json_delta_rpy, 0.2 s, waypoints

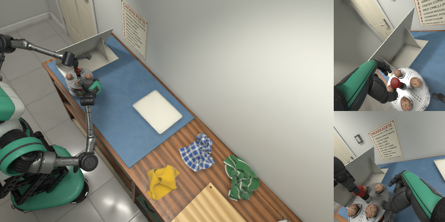R 551 51 187, -2 84 -54, 100 2 0, 29, tips 15 16 125, 15 78 126, 6 43 74, -10 40 66, -21 39 59. L 532 153 246, 2 3 -100, -37 -93 -4, 56, tips 15 -12 124, 24 -82 126, 6 -83 125, -10 -40 66, -21 -39 60. Base. Camera 227 -820 1354, 42 31 -85, 74 -65 13

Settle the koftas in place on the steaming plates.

{"right": {"position": {"x": -16.1, "y": -0.9, "z": 0.6}, "rotation": {"roll": -0.3, "pitch": 0.0, "yaw": -7.1}, "thumb": {"thumb_x": 0.2, "thumb_y": 0.1, "thumb_z": 0.0}, "index": {"index_x": 0.0, "index_y": 0.2, "index_z": 0.0}, "middle": {"middle_x": 0.0, "middle_y": 0.1, "middle_z": 0.2}, "ring": {"ring_x": 0.0, "ring_y": 0.0, "ring_z": 0.2}, "little": {"little_x": 0.3, "little_y": 0.0, "little_z": 0.0}}, "left": {"position": {"x": 0.2, "y": 0.1, "z": -0.1}, "thumb": {"thumb_x": 0.2, "thumb_y": -0.3, "thumb_z": -0.1}, "middle": {"middle_x": -0.1, "middle_y": -0.2, "middle_z": 0.0}, "ring": {"ring_x": -0.1, "ring_y": -0.2, "ring_z": 0.1}, "little": {"little_x": 0.3, "little_y": 0.1, "little_z": -0.1}}, "base": {"forward": 0.1, "left": -0.1, "turn_left": 0.0}}
